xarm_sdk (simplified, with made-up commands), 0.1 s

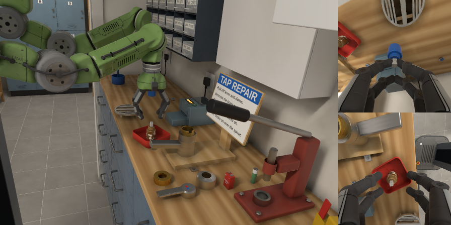R 472 7 119, 1 0 -100, -100 -5 -1, 48, tips 18 -32 147, 18 32 146, -18 32 147, -18 -32 146. L 516 243 172, 29 -5 -96, 17 99 0, 4, tips 18 9 146, 18 -10 147, -18 -5 145, -18 5 145. Base. Camera 379 -820 477, 17 91 -39, 98 -16 6
right.set_servo_cartesian([471.8, 6.7, 119.3, -179.4, 0.1, -87.0])
right.set_gripper_position(324)
right.move_thumb(18.4, -31.9, 146.8)
right.move_index(18.4, 32.1, 146.3)
right.move_middle(-18.4, 31.6, 146.6)
right.move_ring(-18.4, -31.9, 146.5)
left.set_servo_cartesian([515.8, 242.6, 172.1, -180.0, 17.0, 170.3])
left.set_gripper_position(24)
left.move_thumb(18.4, 9.4, 146.4)
left.move_index(18.4, -10.1, 146.6)
left.move_middle(-18.4, -4.9, 144.6)
left.move_ring(-18.4, 4.8, 144.6)
base.move(0.0, 0.0, 0.0)

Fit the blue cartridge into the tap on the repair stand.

right.set_servo_cartesian([464.0, -47.1, 132.8, -180.0, 0.0, -92.5])
right.set_gripper_position(323)
right.move_thumb(18.4, -32.0, 146.7)
right.move_index(18.4, 32.0, 146.3)
right.move_middle(-18.4, 31.9, 146.7)
right.move_ring(-18.4, -31.3, 146.6)
left.set_servo_cartesian([524.6, 192.2, 181.3, -179.9, 17.0, 161.3])
left.set_gripper_position(0)
left.move_thumb(18.4, -13.2, 134.5)
left.move_index(18.4, 21.3, 128.4)
left.move_middle(-18.4, 20.6, 128.0)
left.move_ring(-18.4, -20.7, 128.0)
base.move(0.0, 0.1, 0.0)
